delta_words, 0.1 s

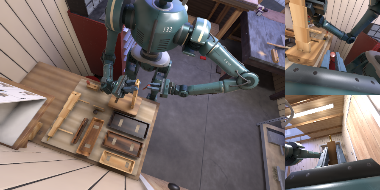R 35 518 294, 73 -64 -24, -32 0 -95, 23. L 131 699 398, -95 21 22, 23 0 97, 16. Base. Camera 828, 11 90 43, 99 -12 0

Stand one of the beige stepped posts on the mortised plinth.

R down 5 close 23 L close 16 B500500500
